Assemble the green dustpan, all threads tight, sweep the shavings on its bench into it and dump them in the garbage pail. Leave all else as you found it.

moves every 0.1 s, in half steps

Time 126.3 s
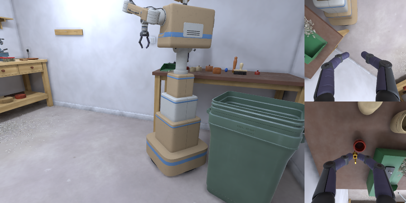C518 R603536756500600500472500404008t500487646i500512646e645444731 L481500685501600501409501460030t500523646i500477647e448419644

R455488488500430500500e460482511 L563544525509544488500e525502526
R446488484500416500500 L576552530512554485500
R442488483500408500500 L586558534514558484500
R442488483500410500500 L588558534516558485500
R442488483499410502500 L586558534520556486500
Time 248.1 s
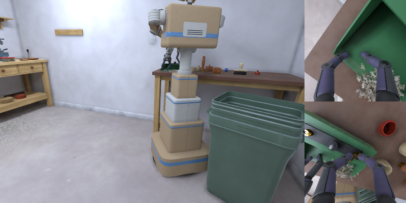C518 R580537734500600500600500505010t500486646i500513647e619436709 L537556717488595529592500539030t500524646i500477647e506459678

R500502496500508500500t500503499i500495498
R501502498500546500500t500507496i500488494 Li500503500
R501502498501588498500t500511494i500482491
R499500497501608498500i500483492
R499500497500610500500
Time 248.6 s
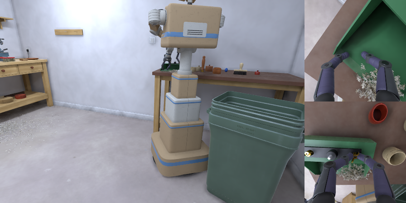C518 R580538733500600500588500453008t500487645i500512647e620440710 L537556717488595529592500539030t500524646i500477647e506459678

R499500497500614500500t500510496
R499500497500614500500 Lt500499500
R499500497500616500500
R499500497500612500500e500514500
R499500497500610500500e498504499
